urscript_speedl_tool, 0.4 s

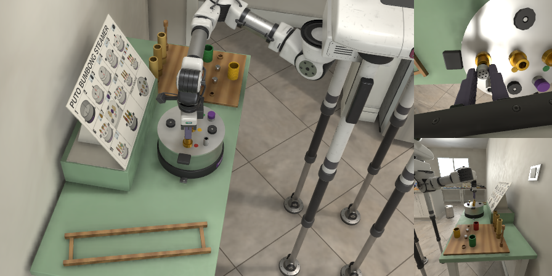R 4 1290 1080, 1 100 0, -3 0 100, 21. Base. Camera 1481, 4 77 63, 100 -5 0

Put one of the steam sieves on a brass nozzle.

speedl(in_tool([0.001, 0.000, 0.030, 0.00, 0.00, 0.00]), a=5)
rq_move(252)
set_base([0.000, 0.000, 0.000])
